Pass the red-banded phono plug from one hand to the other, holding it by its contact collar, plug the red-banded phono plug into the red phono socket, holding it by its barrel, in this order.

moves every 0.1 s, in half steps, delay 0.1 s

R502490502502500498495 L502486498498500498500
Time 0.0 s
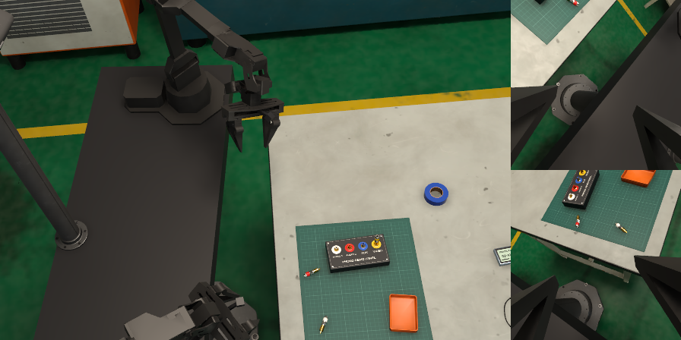C556 R465829379547578541562504421066 L468825479491586449413469462066

R514496515499498496500
R533504538497492495495
R548508559494482491500 L502486498
R556504570489472486495
R553502566484464483500
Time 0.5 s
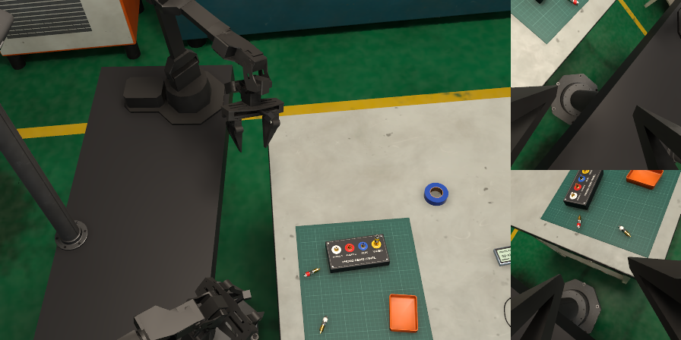C556 R469832384546579541566500425051 L467825480491586450413469462066

R548500559482460481495
R540500551482458481500
R534500544482458483496
R530498543480458484500
R529496541480458484495
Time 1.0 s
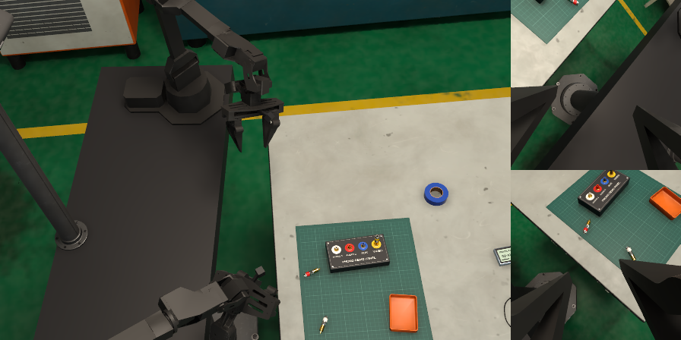C556 R476835393542581542584483448042 L467825480491586450413469462066

R527496539480458484500
R526498537480458484495
R528498535480458484500
R528500533480458482495
R528500533480458482500
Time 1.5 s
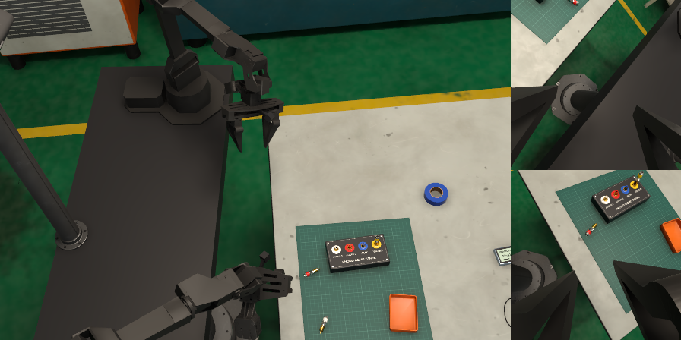C556 R481837400538583540592468479027 L467825480491586450413469462066

R526500533480458482500
R526498533480458482500
R525498531480458482500
R525498529480458482500
R524500527480458482500
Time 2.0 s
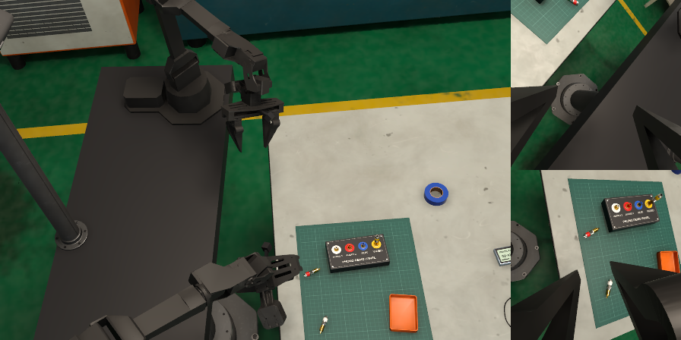C556 R485840405535586538590458513027 L467825480491586450413469462066

R524500527480458484500
R523500530480458484500
R523500530480458482500
R523500530480458482500
R522500528480458482500
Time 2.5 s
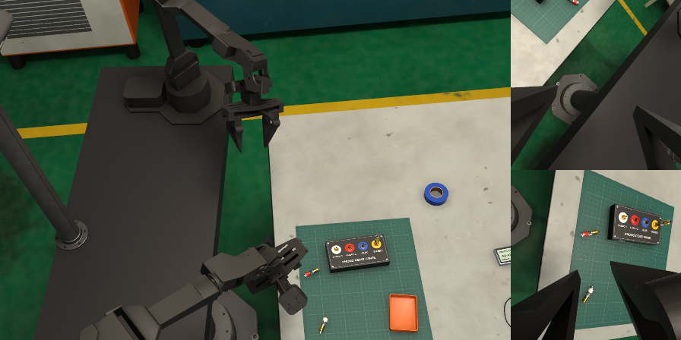C556 R489843409533588535576454545027 L467825480491586450413469462066

R522500526480458482500
R524500524480458482500
R522502524480456482500
R522502524480456482500
R522502524480458482500
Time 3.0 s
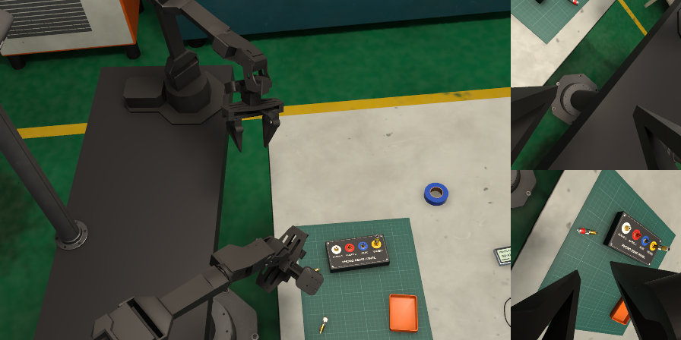C556 R492847413532590530554456572027 L467825480491586450413469462066

R522502526480458482500
R522502524478458482500
R522502524478458482500
R521502522480458482500
R521500522480458482500
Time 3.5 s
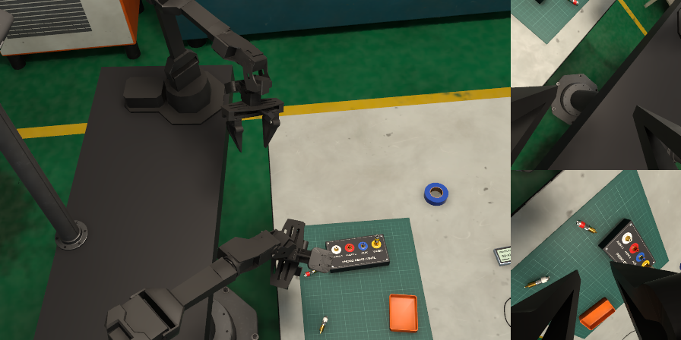C556 R495850416533591525525466591027 L467825480491586450413469462066

R522500524481458479500
R522500524481458479500
R519500522481456479500
R521502522481456479500
R523502522481456479500
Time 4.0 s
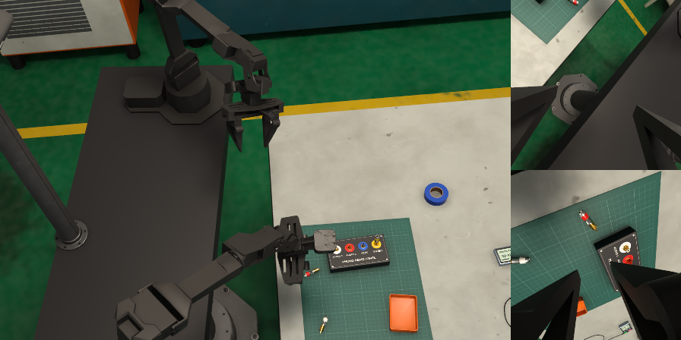C556 R498854419536591521493480598027 L467825480491586450413469462066

R524506524481458479500
R524508524482458481500
R522518526484464483500
R524530527488470484500
R526540525493480487500
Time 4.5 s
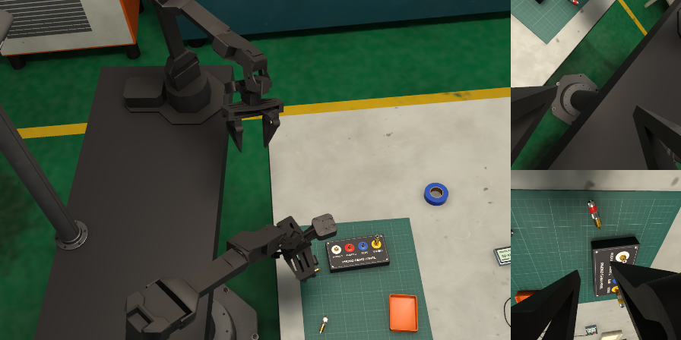C556 R501860422539590519464496593027 L467825480491586450413469462066

R524542517498490492500
R521528512
hold
R515494505
hold
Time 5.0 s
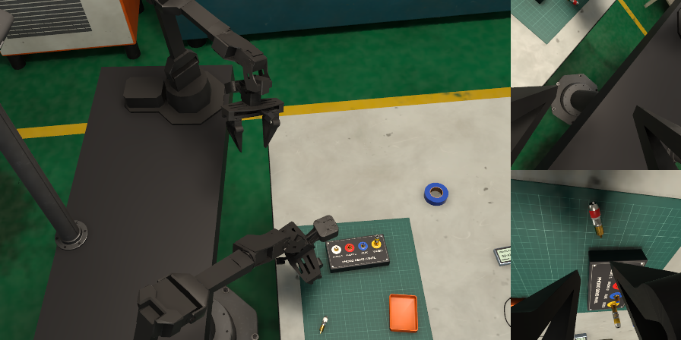C556 R504869423540590518459500591027 L467825479491586450413469462066

hold
R510490508
R507496513501498496500
R503510514502498498500
R497526515
R498534517
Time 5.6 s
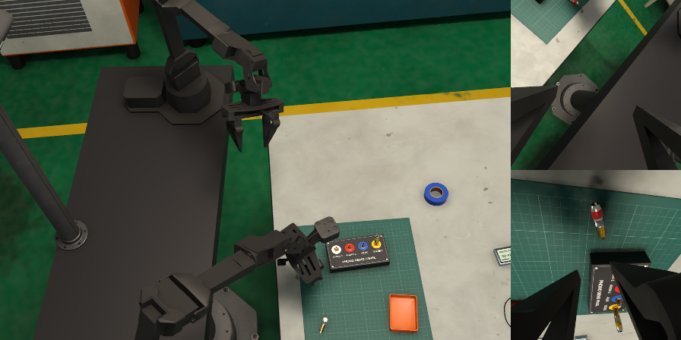C556 R504871423540590518459501591027 L467825479491586450413469462066

R499540516
R501540514
R503536512503498497500
R506526511
R513516512505500497500
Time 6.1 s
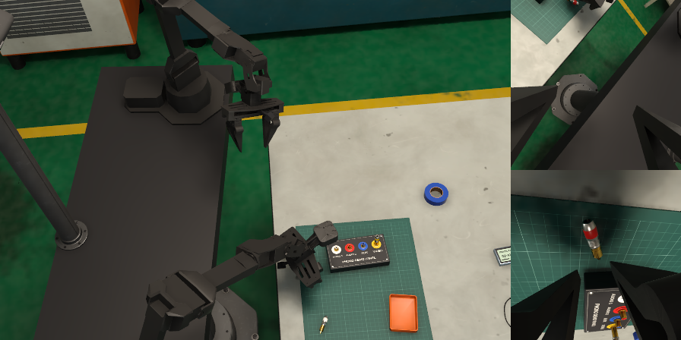C556 R504879426540590518458500591027 L467825479491586450413469462066

R516510509503502497500
R516504507
R518496506
hold
hold
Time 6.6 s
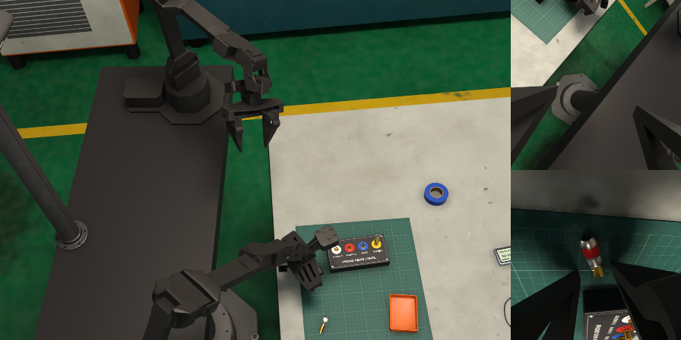C556 R504885426540590519459499591027 L467825479491586450413469462066

hold
R512482510503500497473
hold
R512476508
R514442507505500495500
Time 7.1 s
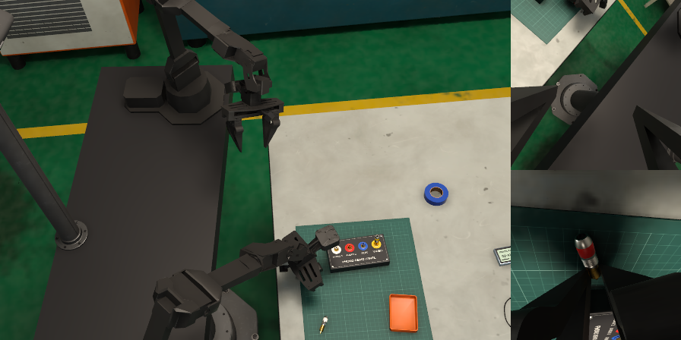C556 R504885426540590519458499591009 L467825479491586450413469462066

R516402509507504494500
R521376512513512501500
R524366515521520510500
R519396514523528522500
R515432511522532528500
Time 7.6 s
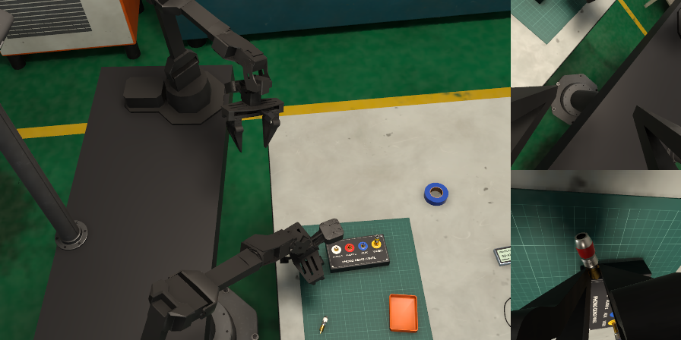C556 R505875427535592519464495593009 L467825479491586450413469462066

R513446512523534530500
R509454514523534530500
R507460515521534532500
R509458514521534530500
R509456514521532530500
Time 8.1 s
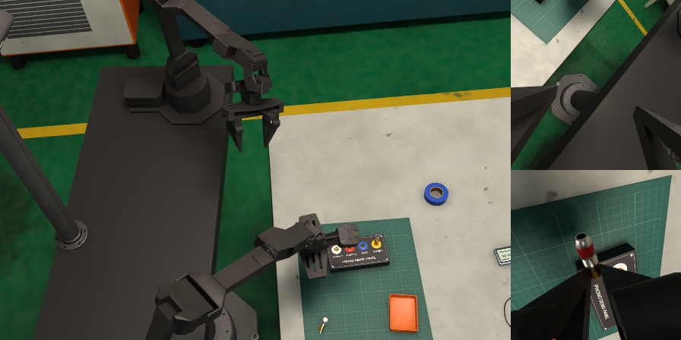C556 R506868428519595524490477597009 L467825479491586450413469462066

R512456516523532530500
R512456516523532530500
R514458515523534530500
R514458515523532530500
R514458515523532530500
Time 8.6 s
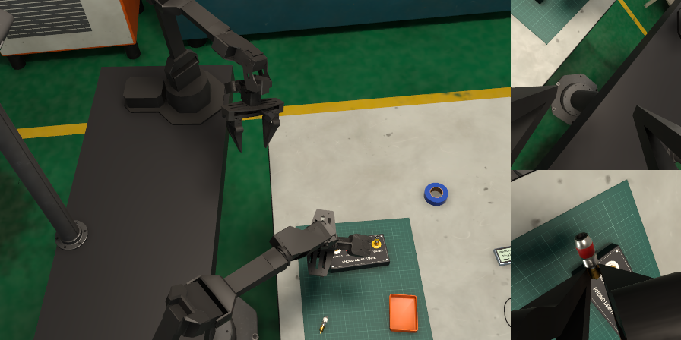C556 R507863430504594534519466592009 L467825479491586450413469462066

R513458514523532530500
R513460514523532530500
R514460515522532528500
R512462516522532528500 L505488497495500497492
R512462516522532528500 L524492489
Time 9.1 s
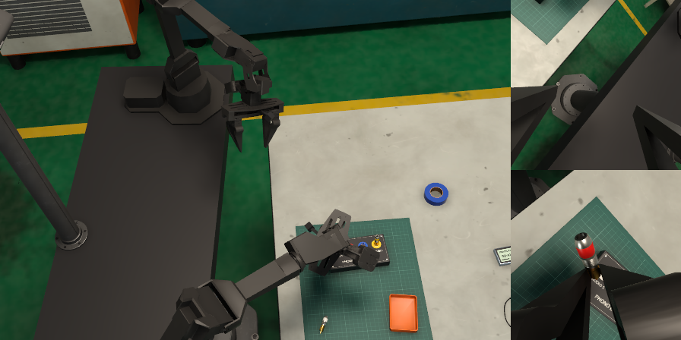C556 R508859432493589546547463580009 L467825479491586450413469462061

R512462516523532530500 L548498475493500495492
R509466512521532530500 L579504460486500491500
R508470510521532532500 L603508447478502484493
R509470512521532530500 L612510441470504476500
R511468514523532530500 L614510439467506472492
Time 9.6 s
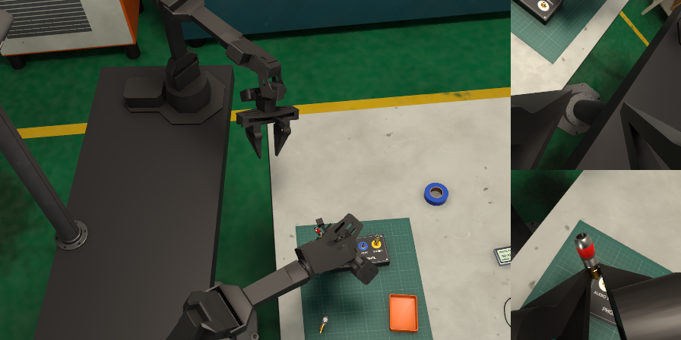C556 R509856434485580559571468562009 L479828474494583445410471466043

R511454514524532527500 L607508438465506469500
R511444512526534525500 L599506438463506469492
R512448510524534526500 L591504439461506470500
R512448510524534526500 L583502441461506470500
R512444508525534523500 L574500445461506470500
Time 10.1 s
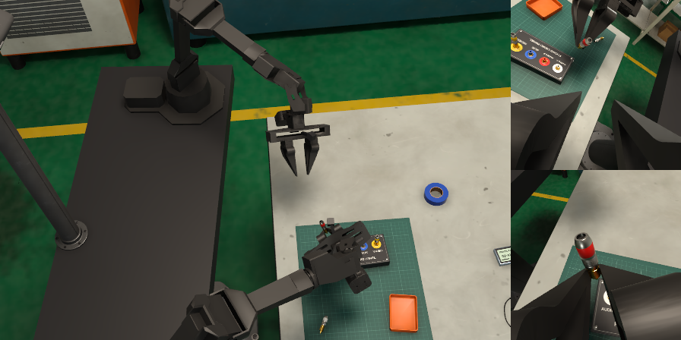C556 R510853436483568572589479540009 L498833463505569428404484479027

R510446508525532523500 L566500447463504471500
R510444506523530522500 L555500451466504475500
R510444506521528520500 L547500453469502480500
R509448504519524514500 L535500452476502485500
R509450504517520511500 L526498451
